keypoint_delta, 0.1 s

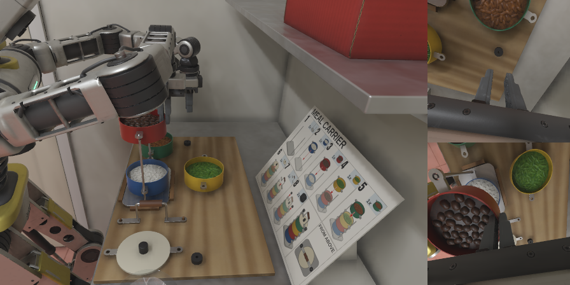R -117 355 737, 0 100 0, 100 0 3, 4. L -71 430 998, 0 100 0, -19 0 98, 20. Base. Camera 599, 2 50 87, 100 -4 0

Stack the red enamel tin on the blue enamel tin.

R501501500503500500494500500 L500500500
